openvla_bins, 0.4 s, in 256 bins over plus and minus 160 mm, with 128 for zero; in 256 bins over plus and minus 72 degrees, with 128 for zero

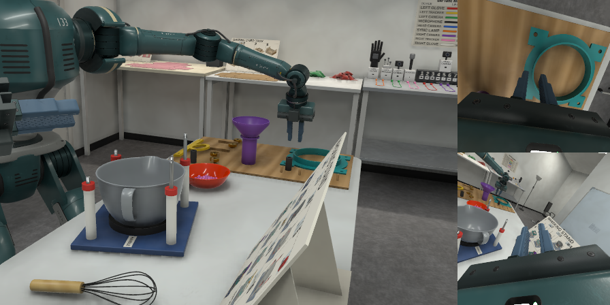R -222 -53 589, 79 -14 60, 47 -49 -73, 20. L 216 -50 1407, 4 86 51, 94 14 -31, 22. Base. Camera 439, 4 -96 -29

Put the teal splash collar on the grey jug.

128 128 128 128 128 128 46 130 157 144 128 128 128 43 128 128 128
